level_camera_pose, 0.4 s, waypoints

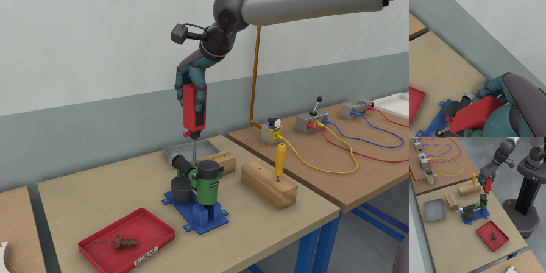R -27 236 687, 0 100 0, -61 0 79, 36, tips 14 21 124, 21 72 126, 4 72 126, -13 72 122, -28 67 110. Camera 1455, 1 42 91, 100 -2 0
R493559422500600500439500579036t500500500i500500500m500500500r500500500l500500500

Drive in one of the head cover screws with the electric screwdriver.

R494561422500600500440500580020t502534488i499479494m500488496r501494499
